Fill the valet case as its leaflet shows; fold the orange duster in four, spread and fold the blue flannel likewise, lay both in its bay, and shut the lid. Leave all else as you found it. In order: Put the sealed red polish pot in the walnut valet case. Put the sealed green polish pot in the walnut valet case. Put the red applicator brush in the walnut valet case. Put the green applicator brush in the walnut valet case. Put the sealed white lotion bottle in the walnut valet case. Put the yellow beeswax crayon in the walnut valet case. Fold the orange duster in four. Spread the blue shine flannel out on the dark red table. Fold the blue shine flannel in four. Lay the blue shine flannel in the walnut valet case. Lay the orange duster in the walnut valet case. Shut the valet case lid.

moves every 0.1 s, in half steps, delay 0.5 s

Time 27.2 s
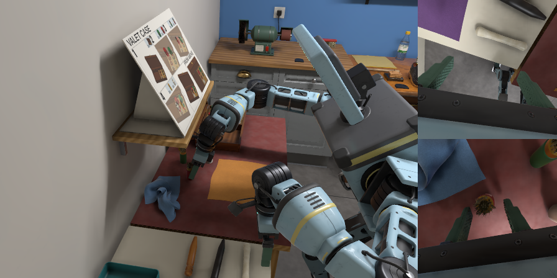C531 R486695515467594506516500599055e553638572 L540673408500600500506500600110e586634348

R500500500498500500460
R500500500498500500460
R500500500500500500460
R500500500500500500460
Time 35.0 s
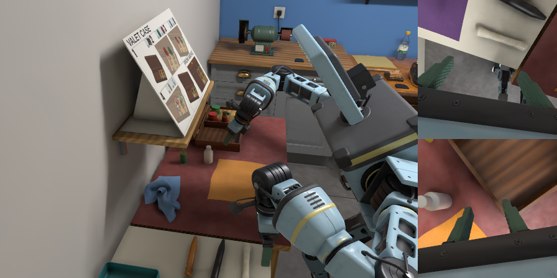C531 R525686558467591525558499581051e583635614 L540673408500600500506500600110e585634348

R421514447504522506500
R416516465504520506500
R413514491502516506500
R415510513502512504500
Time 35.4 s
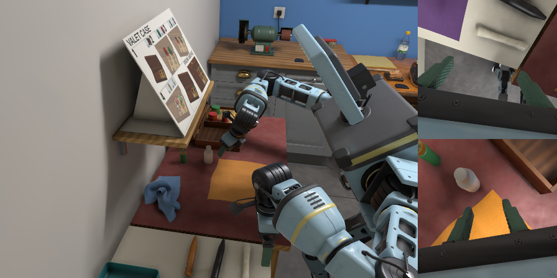C531 R516688536468589532569499573051e561634591 L540673408500600500506500600110e586634348

R429506526
R448504527500502502500
R471500520
hold
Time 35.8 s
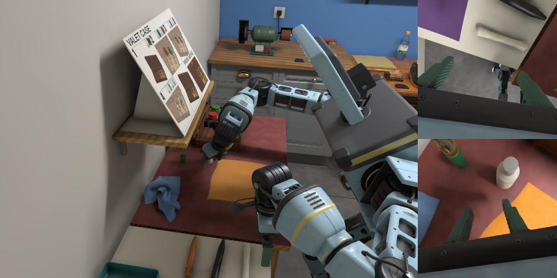C531 R501691527471587539578499562051e554636576 L540673408500600500506500600110e586634348

hold
hold
R485504517500498502506
R472508534
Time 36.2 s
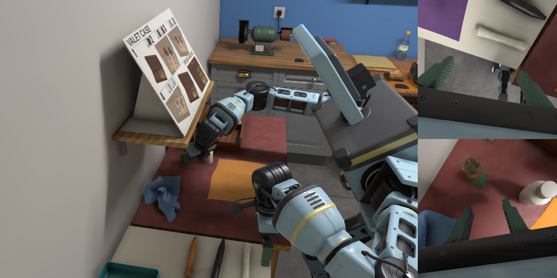C531 R487692532472587541581499558051e552638569 L540673408500600500506500600110e586634348

R465510544500500500500
R463510544
R464510542
R470508536
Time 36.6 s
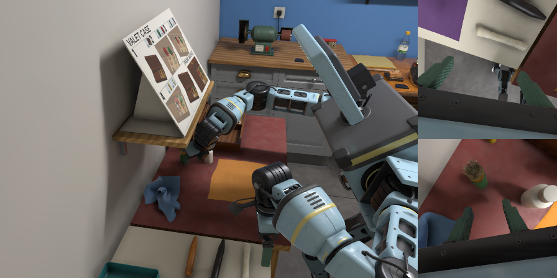C531 R486692533470586540581500559057e552638570 L540673408500600500506500600110e586634348

R483504521
hold
R500500500
hold
